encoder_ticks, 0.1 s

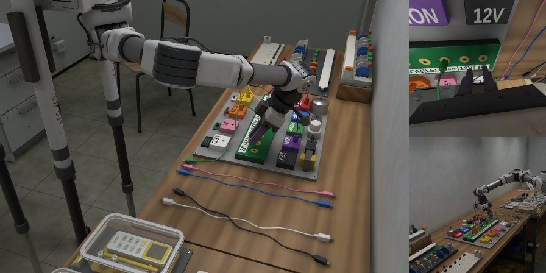R joints 43 99 -107 98 -64 94 39, 658 15 63, -47 -8 -88, 18 -98 -1, 22. Torso joints 642. Base. Camera 799 -908 677, -25 80 -55, 95 30 0
2536,3176,831,3160,1320,3113,2495,22,642,0,0,2048

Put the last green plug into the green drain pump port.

2568,3192,845,3248,1247,3082,2399,22,642,0,0,2048
